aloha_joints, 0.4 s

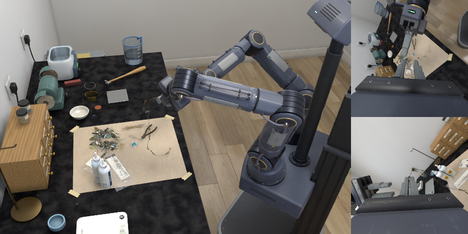R joints -18 59 54 83 3 -12 4, 447 346 1100, 31 95 0, 48 -15 -87, 4. L joints -3 -11 -24 80 11 80 -127, 393 381 1144, 55 -35 -76, -80 5 -60, 22. Torso joints 392. Camera -216 1198 1936, 44 -62 -65, -81 -58 1
[-0.053, -0.192, -0.416, 1.405, 0.193, 1.391, -2.208, 0.20, -0.320, 1.037, 0.935, 1.450, 0.060, -0.216, 0.061, 0.03, 0.392]

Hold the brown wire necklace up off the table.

[-0.068, -0.177, -0.427, 1.359, 0.229, 1.423, -2.245, 0.20, -0.363, 1.021, 0.903, 1.392, 0.088, -0.178, 0.067, 0.00, 0.392]
